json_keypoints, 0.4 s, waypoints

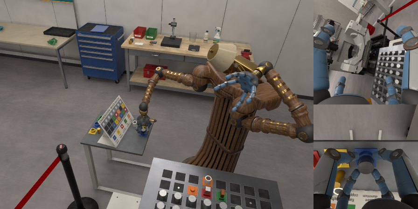R 540 -389 828, 0 0 -100, 99 12 0, 56, tips 0 -38 179, 38 0 179, 0 38 179, -37 0 178. L 336 337 1656, 95 16 -28, 10 -97 -22, 195, tips 0 110 179, 110 0 179, 0 -110 179, -110 0 179. Base. Camera 1164 1062 2346, -37 -71 -61, -90 44 3
{"right": {"points": [539.7, -389.2, 947.8, 502.5, -393.8, 827.7, 577.6, -384.9, 827.9], "thumb": [0.0, -37.6, 178.5], "index": [38.4, -0.4, 178.9], "middle": [-0.3, 37.5, 178.7], "ring": [-37.0, -0.1, 178.0]}, "left": {"points": [222.3, 317.3, 1689.9, 346.7, 232.5, 1632.1, 324.9, 441.3, 1680.1], "thumb": [0.0, 109.8, 178.8], "index": [109.8, 0.0, 178.8], "middle": [0.0, -109.8, 178.8], "ring": [-109.8, 0.0, 178.8]}, "base": [0.0, 0.0, 0.000]}

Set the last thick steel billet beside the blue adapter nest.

{"right": {"points": [540.0, -388.7, 950.2, 504.8, -393.0, 830.1, 575.6, -384.7, 830.2], "thumb": [0.0, -33.5, 178.5], "index": [32.6, -0.4, 179.0], "middle": [-0.3, 33.9, 178.7], "ring": [-33.3, -0.1, 178.8]}, "left": {"points": [222.7, 317.3, 1690.0, 347.0, 232.4, 1632.3, 325.3, 441.3, 1680.0]}, "base": [-0.1, 0.1, 0.000]}
